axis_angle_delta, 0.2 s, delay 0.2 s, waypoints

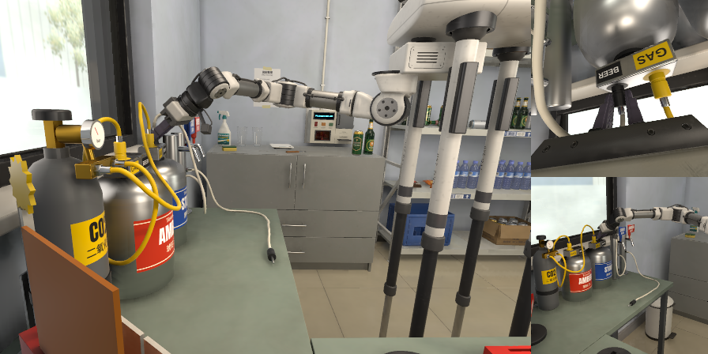R 912 231 309, 76 3 -65, -5 100 -1, 20. Base. Camera 465 1021 390, 16 -96 -22, -99 -17 3

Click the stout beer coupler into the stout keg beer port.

position: 0.0 0.0 0.1; rotation: -0.26 -0.95 0.20 0.3; gripper: 4.4
base: 0.0 0.0 0.0
